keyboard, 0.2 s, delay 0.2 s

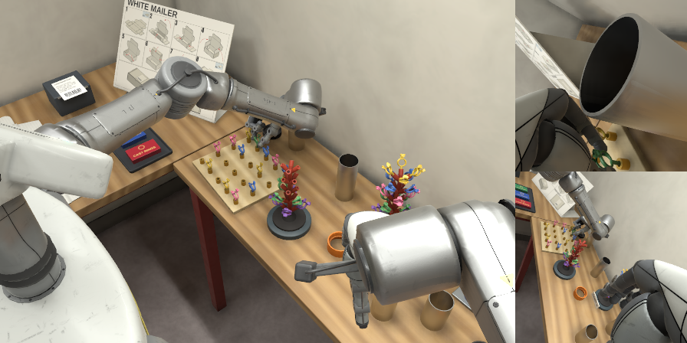R 113 572 363, 0 100 0, 10 0 99, 104, tips 9 -10 133, 25 112 135, 7 113 135, -11 113 131. L -29 909 1034, -39 90 -21, 52 3 -85, 7, tips 16 -35 134, 17 -69 135, 7 -47 77, -11 -43 69. Base. Camera 960, -2 71 71, 100 3 0

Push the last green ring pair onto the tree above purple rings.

L> d5 r15 k2 e8 l5 x7 middle 0 0 -1 ring 0 -1 -2
